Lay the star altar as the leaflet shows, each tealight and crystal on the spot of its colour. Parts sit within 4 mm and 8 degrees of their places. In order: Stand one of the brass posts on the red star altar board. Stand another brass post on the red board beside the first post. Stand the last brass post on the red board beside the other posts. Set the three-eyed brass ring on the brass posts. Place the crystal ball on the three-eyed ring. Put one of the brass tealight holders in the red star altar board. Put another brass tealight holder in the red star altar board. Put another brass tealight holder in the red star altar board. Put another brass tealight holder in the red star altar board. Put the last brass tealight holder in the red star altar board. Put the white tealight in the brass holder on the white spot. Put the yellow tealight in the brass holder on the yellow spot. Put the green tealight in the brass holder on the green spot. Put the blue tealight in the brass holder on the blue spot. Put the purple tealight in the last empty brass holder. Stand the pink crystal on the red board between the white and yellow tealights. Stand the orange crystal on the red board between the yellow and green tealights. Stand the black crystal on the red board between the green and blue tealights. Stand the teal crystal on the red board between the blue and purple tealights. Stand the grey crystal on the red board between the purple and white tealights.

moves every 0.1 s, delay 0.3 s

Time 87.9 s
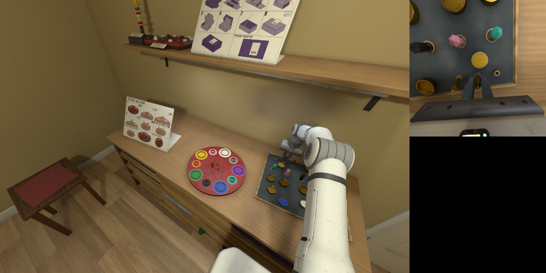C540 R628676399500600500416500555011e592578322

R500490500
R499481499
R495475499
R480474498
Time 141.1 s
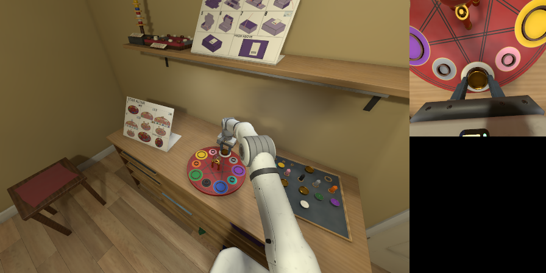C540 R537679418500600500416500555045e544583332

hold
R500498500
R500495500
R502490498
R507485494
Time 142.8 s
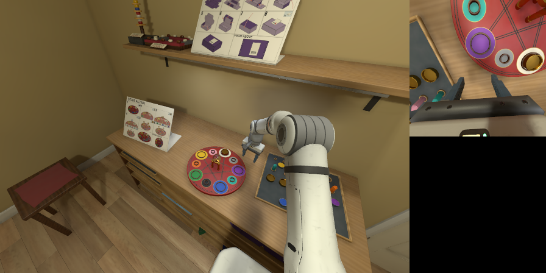C540 R571666392500600500427500568062e560554317

R546503465499509499500
R546505465500508499500
R544506467500506500500
R540508470500504500500
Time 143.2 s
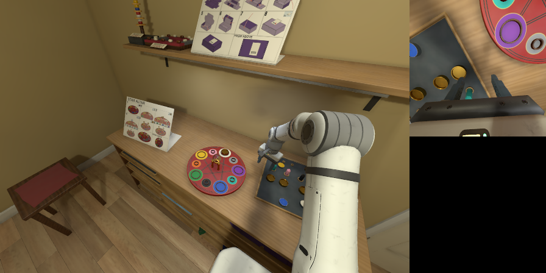C540 R590667378499600500437500577062e570548310

R533510475499503500500
R524512482
R516513488
R508512494
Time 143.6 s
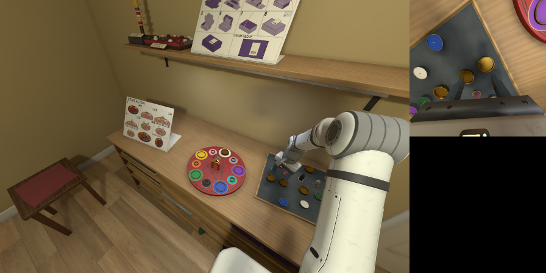C540 R607670365500600501443499582062e579545304

R503509498
R500505500
hold
hold
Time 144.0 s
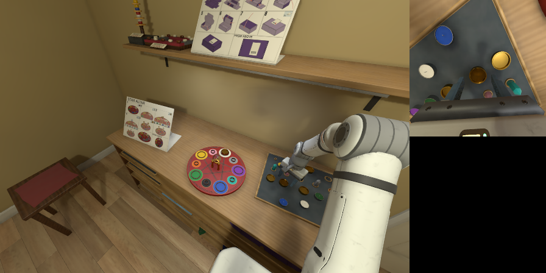C540 R613674361500600500444500583062e584547303

hold
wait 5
R500503500
R500506500
R500510500
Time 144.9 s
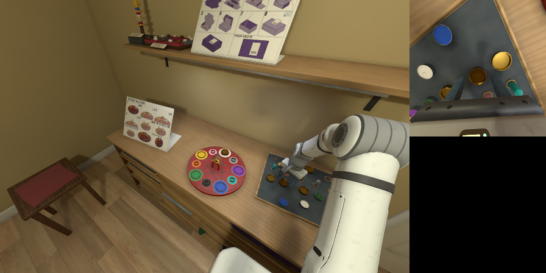C540 R613675361500600500444500583062e585547304

R500511500
R500510500
R500507500
hold
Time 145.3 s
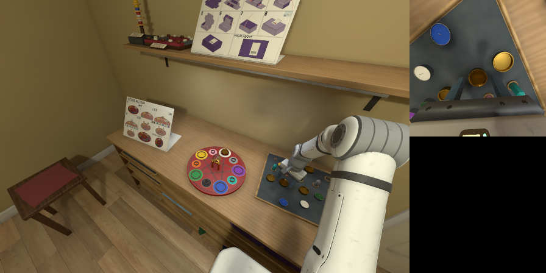C540 R613678361500600500444500583062e585549305

hold
hold
hold
R500500500500500500460
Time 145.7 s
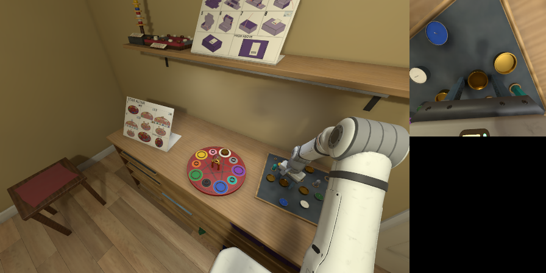C540 R613681361500600500444500583062e586550306

R500500500500500500460
R500500500500500500460
R500499500500500500460
R500499500500500500460
R500499500500500500490
R500499500500500500490
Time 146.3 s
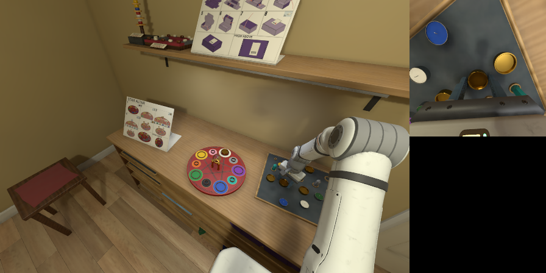C540 R613681361500600500444500583046e586550306

R500496500500500500490
R499491500
R498482500
R496473501
R491463503
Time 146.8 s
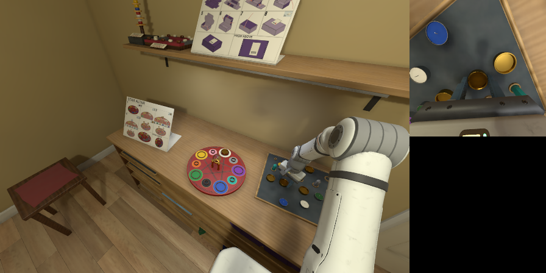C540 R613680361500600500444500583045e586550306

R484457506
R475455511500499500500
R467456514
R461460517500498500500
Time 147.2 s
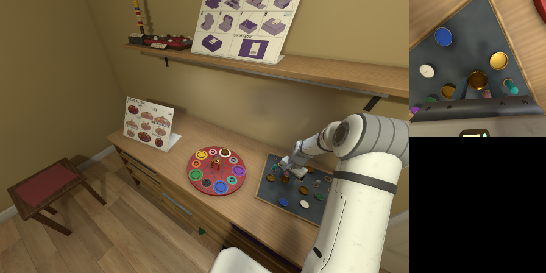C540 R611670362500600500444500583045e583545302

R456465519500497500500
R453471521500496500500
R451475522500495500500
R450479522500494501500
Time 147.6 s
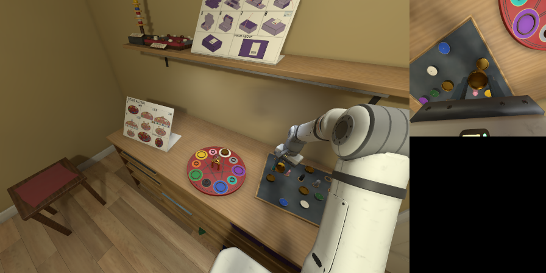C540 R599653367500600500443500582045e574537297

R448483523500494501500
R447488524500493501500
R447491524500493500500
R447495524500492500500
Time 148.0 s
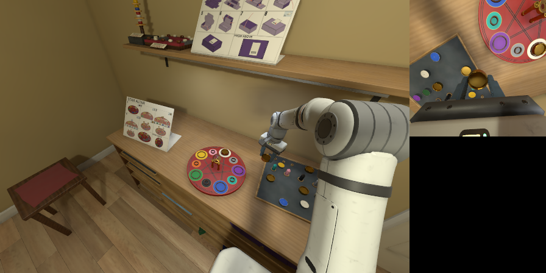C540 R580642376501600500437501578045e564535297

R446498524501492500500
R446502524501492501500
R446504524500493501500
R447508524500493501500
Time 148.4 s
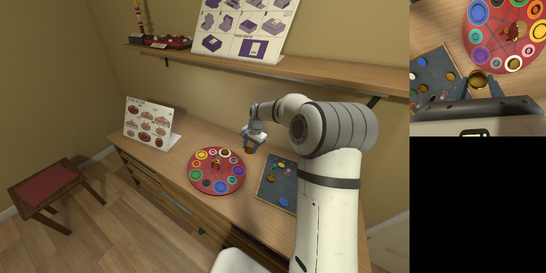C540 R559639385501600499430501571045e555538302

R447511524500493500500
R449515523500494500500
R450518523500495500500
R451523523501496501500
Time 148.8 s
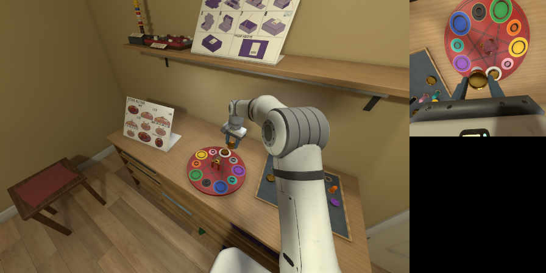C540 R537640395500600500423500564045e545545309

R452527522501496501500
R456532520
R461537517500498500500
R470539514
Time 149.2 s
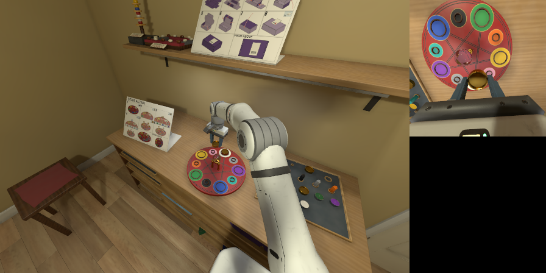C540 R517648404500600499418501558045e535558318

R479538510
R488533506
R494528503
R497519501
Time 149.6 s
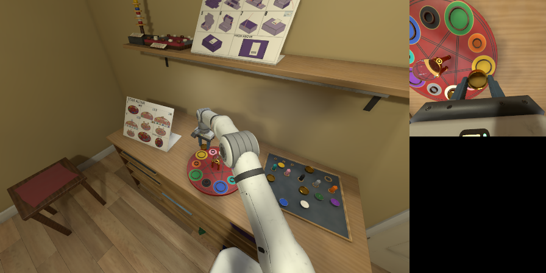C540 R501662411500600499417501555045e526576326

R499512501
R500505500
hold
R501500500
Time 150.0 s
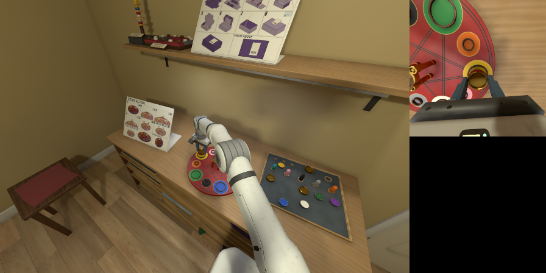C540 R498674413500600500417500555045e523585328

hold
hold
hold
hold
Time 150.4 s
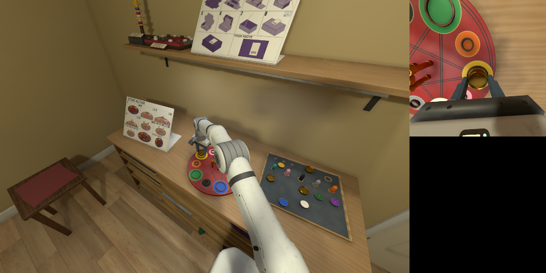C540 R498675413500600500417500555045e523586329

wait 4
R500501499
R500503499
R500505500
R500506500
R500506500
R500505500
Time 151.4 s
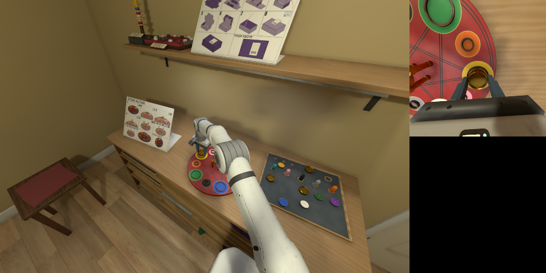C540 R498676413500600500417500555045e523586329

hold
hold
hold
R500499499500499500517
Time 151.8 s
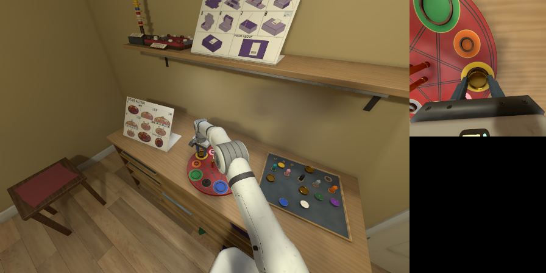C540 R498678413500600500417500555045e523588329

hold
R500500500500500500500
R500500500
hold
hold
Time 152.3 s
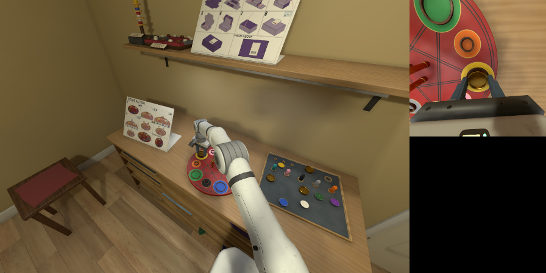C540 R498678413500600500416500554050e523588329

R500498500
R500495500
R500489500
R501480499
R504470498
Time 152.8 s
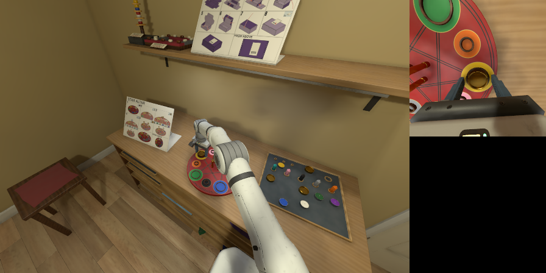C540 R498678413500600500416500555062e523588329

R509461495
R516455492
R523452489
R531454485
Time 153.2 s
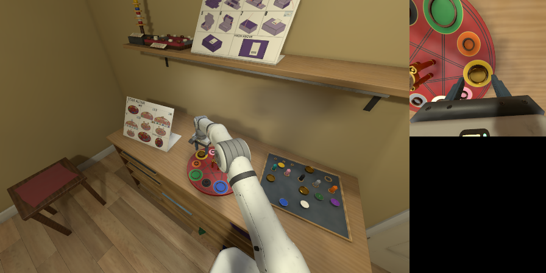C540 R498671413500600500416500555062e524583328

R538459482
R543464480
R547471478
R549477476
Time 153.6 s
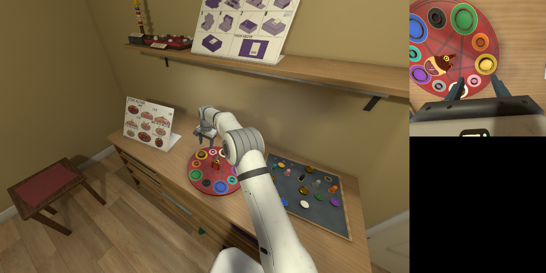C540 R507653409500600500416500555062e529567322

R552484476
R553490476
R554496475
R554499474
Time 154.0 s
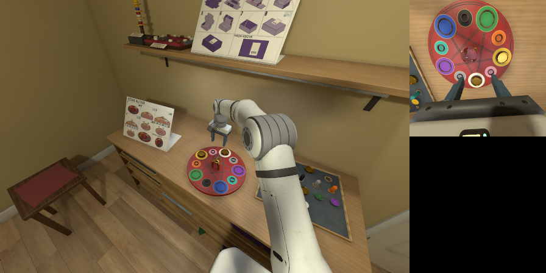C540 R525641400500600500416500555062e539551313

R554500475
R554500475
R554500475500500499500
R554500475
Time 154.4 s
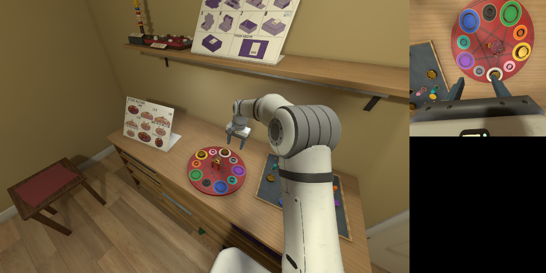C540 R546638390499600500416500555062e549541305

R554501475
R554503476
R554506475
R554508475
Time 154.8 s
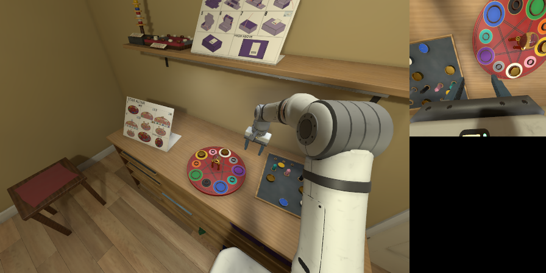C540 R568638380500600500416500555062e559535298

R553510475
R553513476
R552516476
R551519477
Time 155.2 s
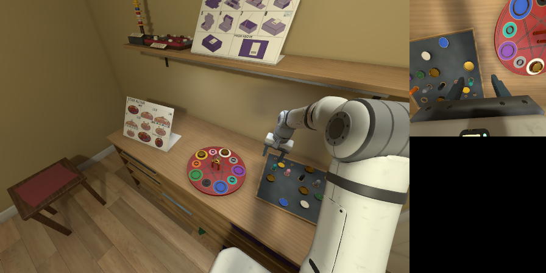C540 R589640370500600500416500555062e568533293

R550522477
R548527478
R545532479
R539536482
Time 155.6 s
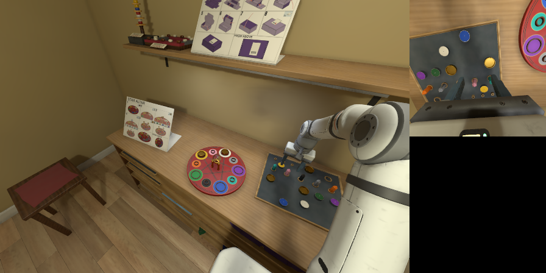C540 R610647361499600500416499555062e578534291

R531538486
R522537490500500499500
R513532495
R506526497
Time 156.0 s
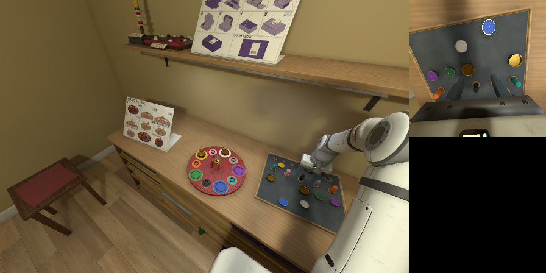C540 R628659352499600500416499555062e589540293

R502518499
R500511500
R499505500
hold
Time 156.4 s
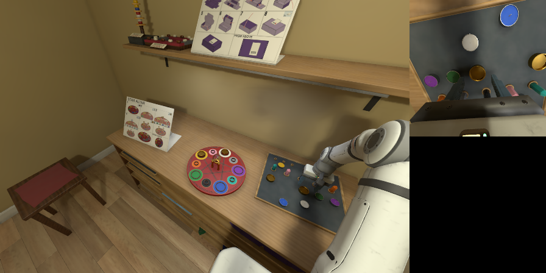C540 R635672349500600500416500555062e596546297

R500500500
hold
hold
hold
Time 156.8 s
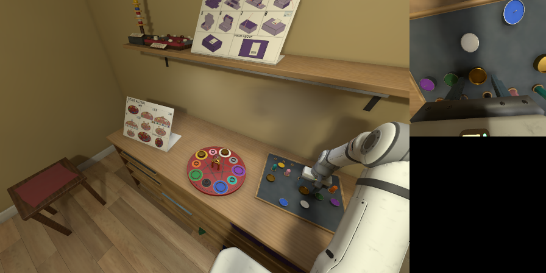C540 R635675349500600500416500555062e596548298

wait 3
R500502499
R499505499
R499509499
R500511500
R500510500
R500507500
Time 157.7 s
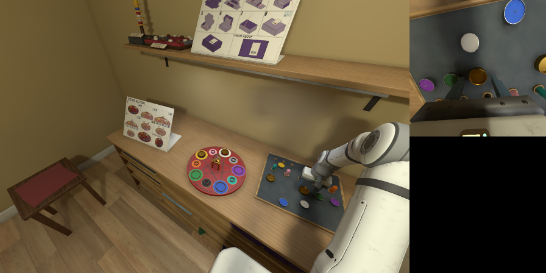C540 R635676349500600500416500555062e597548298

R500503500
R500501500
hold
hold
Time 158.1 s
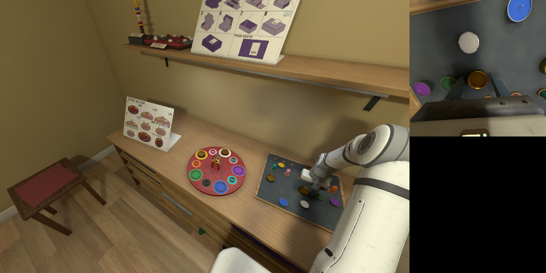C540 R634680349500600500416500555062e598551300

R500500500500500500460
R500499500500500500460
R500499500500500500460
R500499500500500500460
R500500500500500500460
R500500500500500500490
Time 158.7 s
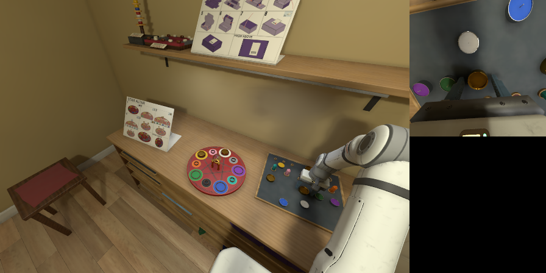C540 R634680349500600500416500555059e598551300

R500498500500500500490
R500494500500500500490
R495488500
R487482501
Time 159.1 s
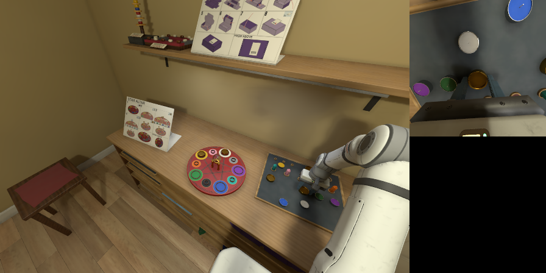C540 R634680349500600500416500555045e598551300

R475480504
R464480507
R453483508
R446485509
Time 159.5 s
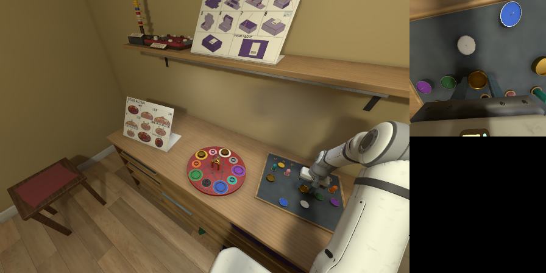C540 R631675350500600500416500555045e596548298

R442488509
R441491510
R441493510
R441494510
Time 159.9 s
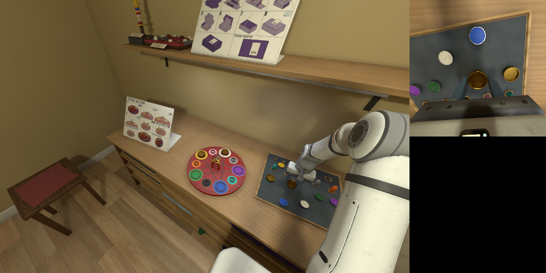C540 R612669353501600500416500555045e585541297

R441495510
R440496510
R440497510
R441498510
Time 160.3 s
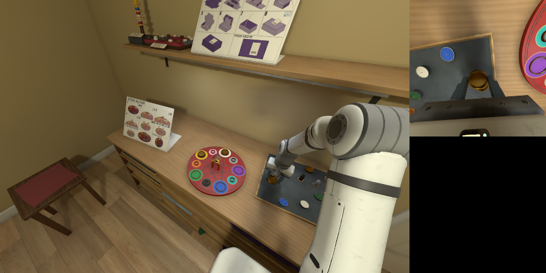C540 R589666357501600500416501555045e572537298

R441498510
R441499510
R440500510500500501500
R441502510
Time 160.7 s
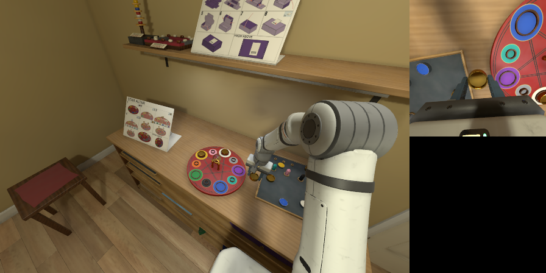C540 R565665361501600500416501555045e560536299

R441502510
R441502510
R440502510
R441504510
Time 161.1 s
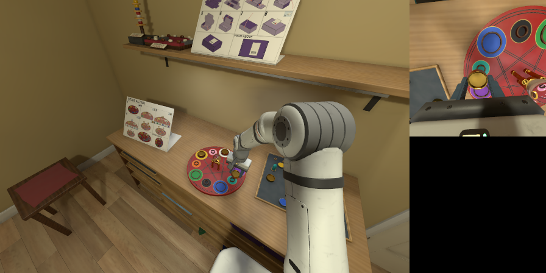C540 R541665365501600500416501555045e548538301

R441505510
R442506510
R445507509
R451508508
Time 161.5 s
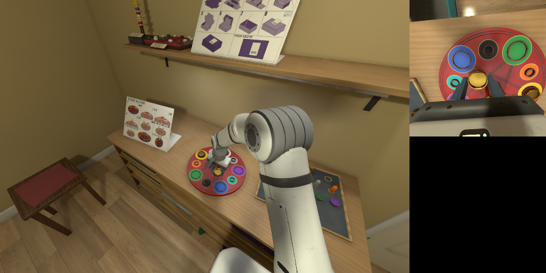C540 R518667369501600500416501555045e536542304

R459510507
R469512506
R481513504
R492511501
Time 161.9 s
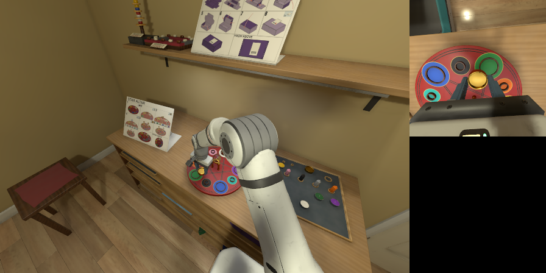C540 R497670373501600500416501555045e524549307

R498507500
hold
R501501500
hold
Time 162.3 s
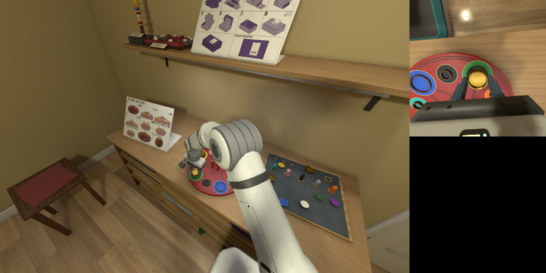C540 R490675374501600500416501555045e519554310

hold
hold
hold
hold
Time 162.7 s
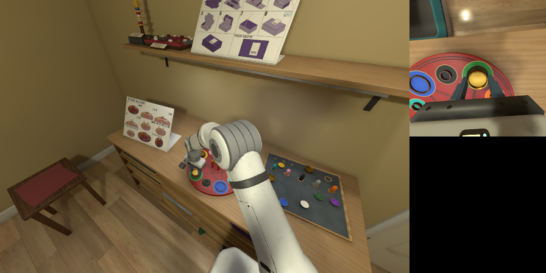C540 R490675374501600500416500555045e519555310

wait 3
R500500500
R500501500
R500503500
R500504500
R500505500
R500506500
R500505500
R500503500
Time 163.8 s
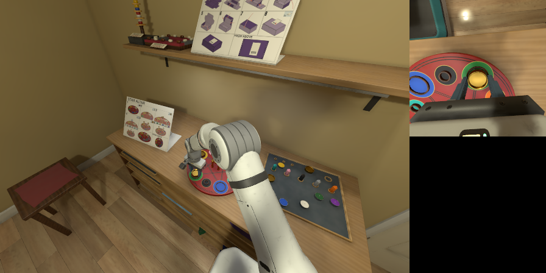C540 R490677374501600500416501555045e518555310

hold
hold
R500500500
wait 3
R500500500500500500517
hold
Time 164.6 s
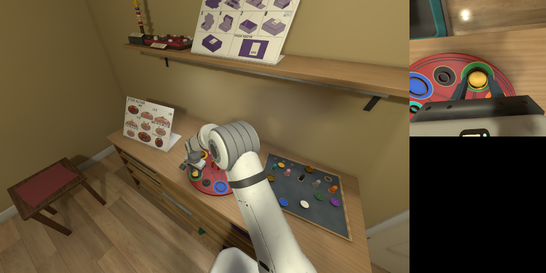C540 R490678374501600500416500555045e518556311

hold
hold
R500499500
R500497500
R500492500
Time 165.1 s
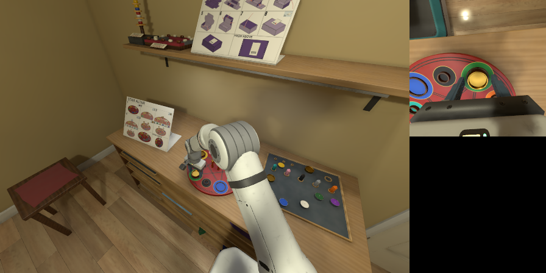C540 R490678374501600500416500555062e518556311

R501483499
R504474499
R512466499
R521461499500501500500
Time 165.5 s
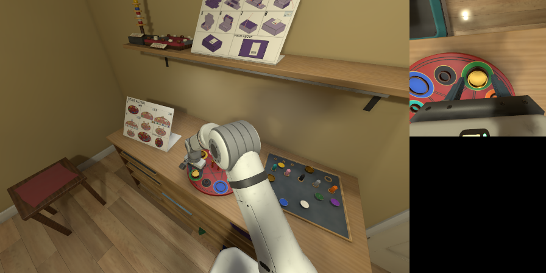C540 R490676374501600500416500555062e518555310

R532460498500503500500
R541463497500505500500
R548468497500508500500
R552474497500511500500
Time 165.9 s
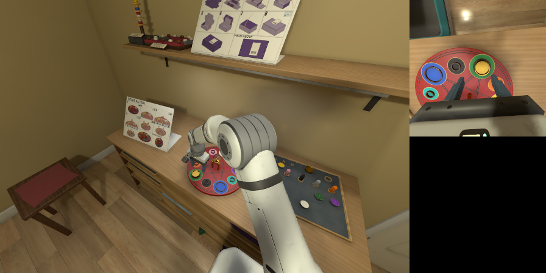C540 R496662374500600500417500555062e523548306

R555480497500514500500
R557484497500516500500
R557488497500518500500
R556492497499519500500
